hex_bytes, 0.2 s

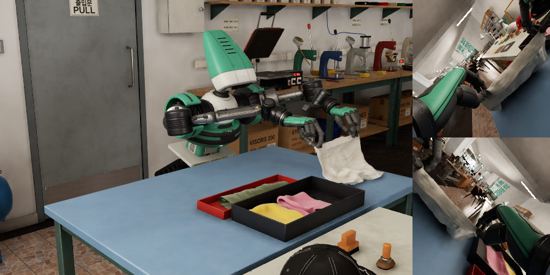R 378 419 1602, 36 84 -40, 74 -52 -43, 0, tips 16 43 122, 23 57 124, 6 56 124, -10 43 56, -22 42 51. L 549 416 1748, 34 84 -42, -29 52 80, 0, tips 16 -43 122, 23 -57 124, 6 -56 124, -10 -43 56, -22 -42 51. Base. Camera 555, 0 23 97, 100 1 0

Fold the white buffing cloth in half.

84670181485581E805FFF80080080080080080080080080080080080080080080084C90081A7A681F7FBFFF800800800800800800800800800800800800800800800800800800
